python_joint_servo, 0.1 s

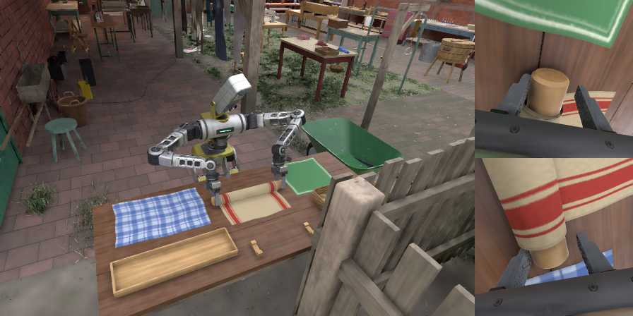R joints 91 53 -94 116 -110 78 -23, 462 -200 30, 34 0 -94, 94 -2 34, 62. L joints 115 48 -124 115 80 -61 -22, 469 204 31, 34 0 -94, 94 -2 34, 62. Torso joints 270. Base. Camera 1543 -625 1079, -75 37 -55, 42 91 5
right.servo_j([1.581, 0.923, -1.645, 2.031, -1.911, 1.364, -0.403])
right.gripper.move(0.062)
left.servo_j([2.001, 0.836, -2.157, 2.003, 1.388, -1.069, -0.392])
left.gripper.move(0.062)
torso.move(0.270)
base.move(0.000, 0.000, 0.000)

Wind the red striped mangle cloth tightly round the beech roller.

right.servo_j([1.578, 0.874, -1.635, 1.917, -1.895, 1.348, -0.467])
left.servo_j([1.971, 0.793, -2.138, 1.896, 1.420, -1.048, -0.455])
